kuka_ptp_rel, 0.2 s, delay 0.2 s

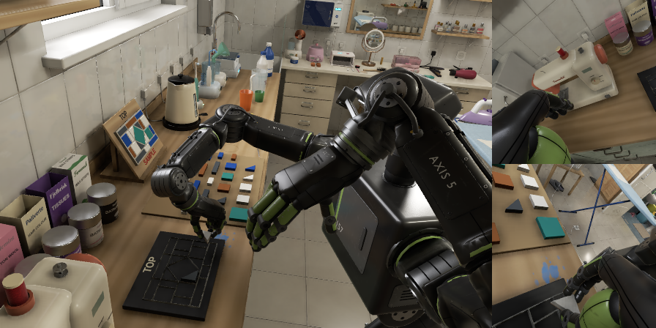R joints 99 35 -104 93 120 -111 -140, 391 -203 68, -1 0 -100, -94 -33 1, 15, tips 15 31 124, 24 61 125, 6 61 125, -10 43 56, -22 42 51. L joints 143 51 -80 116 110 -106 69, 315 184 384, 0 0 -100, -100 0 0, 96, tips 15 12 123, 21 -106 124, 4 -106 125, -13 -107 122, -28 -104 102. Torso joints 389. Base. Camera 490 589 725, -21 -85 -48, -98 19 7

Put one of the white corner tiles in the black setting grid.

R: PTP_REL {A1 -0.99, A2 -3.50, A3 -0.47, A4 -3.05, A5 -0.82, A6 0.23, A7 -2.87}
R: GRIP(0.0)
R: SET_index({index_x 0.3, index_y 1.0, index_z -0.1})
L: PTP_REL {A1 -0.03, A2 0.05, A3 -0.01, A4 0.13, A5 -0.01, A6 0.05, A7 0.07}
